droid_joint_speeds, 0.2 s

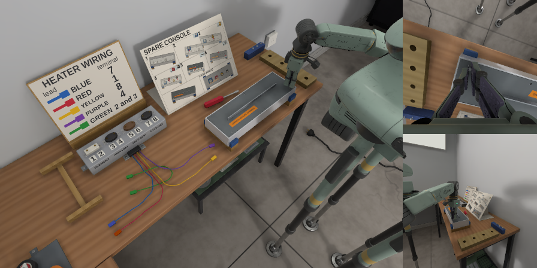R joints 80 99 -66 135 -67 100 -149, 530 -57 119, 0 0 -100, -47 88 0, 5. Torso joints 619. Base. Camera -41 705 960, 51 -28 -81, -51 -86 -2

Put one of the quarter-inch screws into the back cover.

[-0.01, -0.02, -0.05, 0.02, -0.05, -0.02, 0.01, 1.00, 0.000, 0.000, 0.000, 0.00]
